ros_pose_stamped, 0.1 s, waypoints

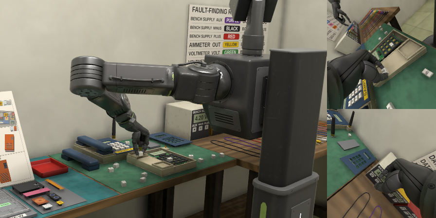R 429 -280 168, 1 0 -100, 98 18 1, 8, tips 13 25 104, 13 55 105, 5 36 62, -8 34 55, -18 32 50. L 378 154 60, 0 2 -100, 1 100 2, 5, tips 13 -28 105, 13 -53 105, 5 -37 56, -8 -34 50, -18 -33 45. Base. Camera -717 1120 526, 70 -68 -21, -69 -72 5
right_pose: {position: {x: 0.4288, y: -0.2797, z: 0.1680}, orientation: {x: 0.642, y: 0.767, z: 0.001, w: 0.004}}
right_gripper: {position: 0.0083}
right_thumb: {thumb_x: 0.0129, thumb_y: 0.0246, thumb_z: 0.1042}
right_index: {index_x: 0.0129, index_y: 0.0548, index_z: 0.1055}
right_middle: {middle_x: 0.0052, middle_y: 0.0362, middle_z: 0.0618}
right_ring: {ring_x: -0.0080, ring_y: 0.0341, ring_z: 0.0550}
right_little: {little_x: -0.0180, little_y: 0.0323, little_z: 0.0496}
left_pose: {position: {x: 0.3783, y: 0.1542, z: 0.0599}, orientation: {x: 0.005, y: 1.000, z: 0.008, w: 0.001}}
left_gripper: {position: 0.0048}
left_thumb: {thumb_x: 0.0127, thumb_y: -0.0276, thumb_z: 0.1047}
left_index: {index_x: 0.0132, index_y: -0.0532, index_z: 0.1054}
left_middle: {middle_x: 0.0054, middle_y: -0.0368, middle_z: 0.0563}
left_ring: {ring_x: -0.0083, ring_y: -0.0344, ring_z: 0.0504}
left_little: {little_x: -0.0181, little_y: -0.0334, little_z: 0.0455}
base: {forward: 0.0000, left: 0.0000, turn_left: 0.000}

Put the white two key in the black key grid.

right_pose: {position: {x: 0.4282, y: -0.2797, z: 0.1678}, orientation: {x: 0.637, y: 0.771, z: 0.003, w: 0.002}}
right_gripper: {position: 0.0080}
right_thumb: {thumb_x: 0.0131, thumb_y: 0.0253, thumb_z: 0.1042}
right_index: {index_x: 0.0129, index_y: 0.0536, index_z: 0.1055}
right_middle: {middle_x: 0.0051, middle_y: 0.0363, middle_z: 0.0620}
right_ring: {ring_x: -0.0080, ring_y: 0.0342, ring_z: 0.0541}
right_little: {little_x: -0.0176, little_y: 0.0323, little_z: 0.0489}
left_pose: {position: {x: 0.3598, y: 0.0811, z: 0.0603}, orientation: {x: 0.018, y: 1.000, z: -0.001, w: 0.001}}
left_gripper: {position: 0.0000}
left_thumb: {thumb_x: 0.0127, thumb_y: -0.0337, thumb_z: 0.1027}
left_index: {index_x: 0.0137, index_y: -0.0476, index_z: 0.1033}
left_middle: {middle_x: 0.0053, middle_y: -0.0367, middle_z: 0.0562}
left_ring: {ring_x: -0.0083, ring_y: -0.0348, ring_z: 0.0501}
left_little: {little_x: -0.0180, little_y: -0.0338, little_z: 0.0451}
base: {forward: 0.0001, left: -0.0001, turn_left: 0.000}
